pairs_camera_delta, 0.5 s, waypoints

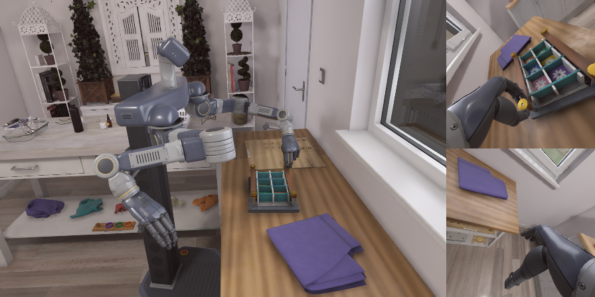R -187 245 853, 6 92 40, 90 12 -42, 96, tips 15 -12 123, 21 106 124, 4 106 125, -13 107 122, -28 104 102. L 307 76 1446, 6 93 36, -4 -36 93, 19, tips 17 -29 125, 24 -64 126, 6 -62 125, -10 -43 56, -22 -42 51. Base. Camera 755, -5 -92 -40

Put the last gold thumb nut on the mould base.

R: position x=+1 y=+1 z=+0 rotation rx=+0.1 ry=+0.0 rz=+0.0 | L: position x=+0 y=+2 z=+0 rotation rx=+3.5 ry=+53.4 rz=+22.9 grip=-15 thumb thumb_x=-1 thumb_y=-16 thumb_z=-5 index index_x=-2 index_y=+12 index_z=-4 middle middle_x=+0 middle_y=+5 middle_z=-2 ring ring_x=+0 ring_y=+0 ring_z=+0 little little_x=+0 little_y=+0 little_z=+0 | base forward=+0 left=+0 turn_left=+0.0
